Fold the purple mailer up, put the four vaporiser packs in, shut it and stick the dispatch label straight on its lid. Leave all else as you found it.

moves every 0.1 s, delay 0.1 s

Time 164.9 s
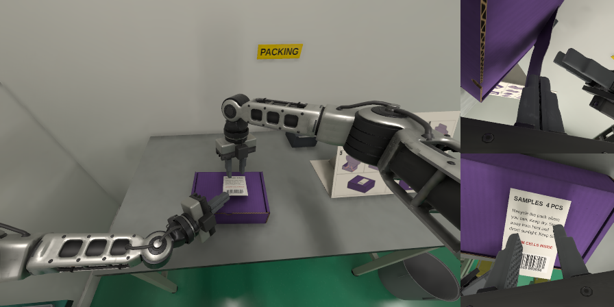C545 R503609334500598479590509542036e561544304 L496610315566521572480413544000e393574265 E500545

R500514501 L500511499495500500500
R500513500e498503499 L500509499496500500500
R500515500 L500505500
R500516500 L500502500500500500510
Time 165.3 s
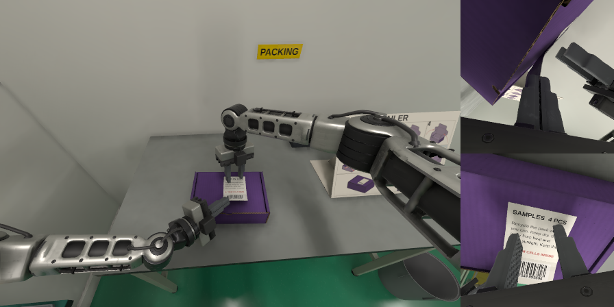C545 R502616334500598479590509542036e559547304 L496615314567526570480416550000e393575265 E500545

R500511500
R500506500
hold
R500505500 L500500501
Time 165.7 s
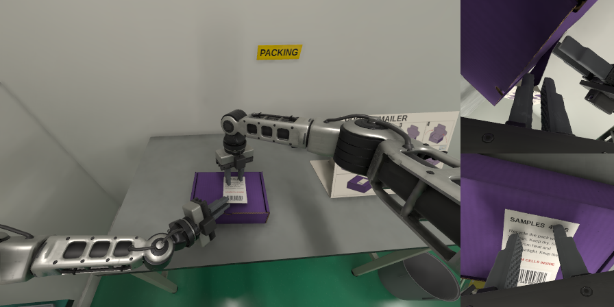C545 R502619335501598480590508542036e558549304 L496616314567526570480416550010e393575265 E500545

R500501500 L500498501
R500496498 L500497501
R500491490
R500490482 L499499499
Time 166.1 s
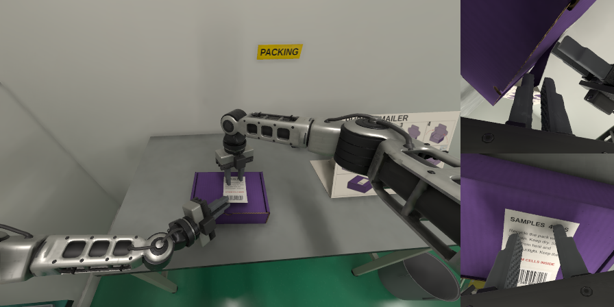C545 R502619334501598479590508542036e558549303 L496615314567526570480416550010e393574265 E500545

R500497479 L495498495
R500505481 L491496490
R500511488 L486494485
R500513495 L482492481500500500510
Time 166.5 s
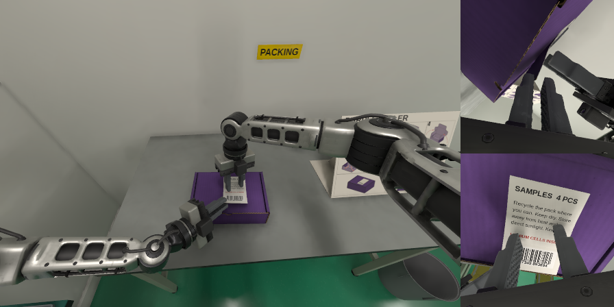C545 R502617326500598479590509542036e564549303 L494614312567526570480416550010e391573264 E500545

R500508499 L477487476
L473483475500500500511
R500500499 L467484481
R500494498e503494501 L461486488500500500512
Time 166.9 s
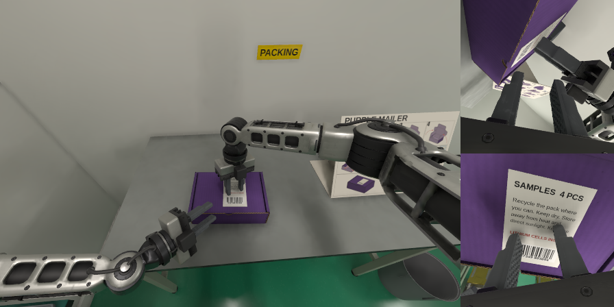C545 R502619325501598480590508542036e564550303 L485609302567526570480416550031e382566255 E500545

R500487489e508491501 L457486491
R500484480e512491500 L454486490500500500511
R500492477 L455487490
R501503480 L458488491500500500512
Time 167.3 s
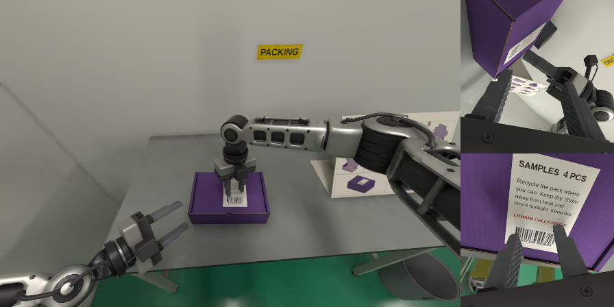C545 R502615320500598479590509542036e567547303 L466602297567526570481416551054e371548242 E500545

R500511488 L465490493
R500514497 L473492495
R500513500 L485496497
R500510500 L495499499
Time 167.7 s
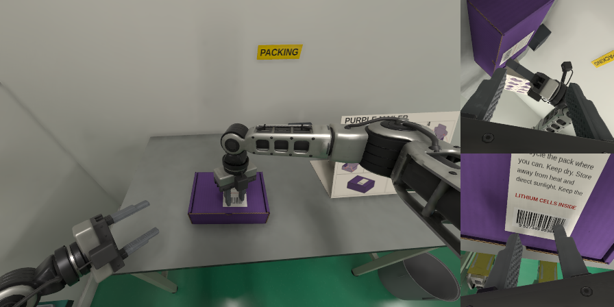C545 R502618315500598479590509542036e568549302 L450598294567527570481416551066e368532232 E500545

R500506500
R500504500
R500496500
R502486501500500501511
